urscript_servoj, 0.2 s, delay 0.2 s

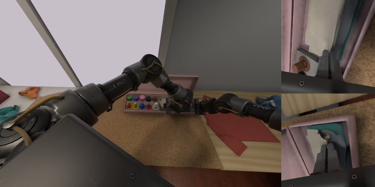R joints 87 16 -120 76 -31 -14 -148, 689 -99 855, 48 26 -84, -74 -39 -55, 2. L joints 90 -6 -126 82 -71 -24 120, 593 78 854, 48 25 -84, -74 -39 -55, 2. Torso joints 767. Base. Head 30 47. Camera 119 40 1463, 59 34 -73, 50 -87 0
servoj([1.5120, 0.2815, -2.0967, 1.3311, -0.5431, -0.2524, -2.5905]) # right
rq_move(250) # right
servoj([1.5694, -0.1113, -2.1919, 1.4262, -1.2337, -0.4271, 2.1018]) # left
rq_move(250) # left
set_torso([0.767])
set_base([0.000, 0.000, 0.0000])
set_head([0.5246, 0.8192])

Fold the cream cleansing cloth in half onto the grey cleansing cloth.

servoj([1.5038, 0.2940, -2.1014, 1.3502, -0.5306, -0.2685, -2.5948]) # right
rq_move(255) # right
servoj([1.5575, -0.1182, -2.1938, 1.4303, -1.2406, -0.4381, 2.1185]) # left
rq_move(255) # left
set_base([0.000, 0.000, 0.0001])
set_head([0.5235, 0.8213])
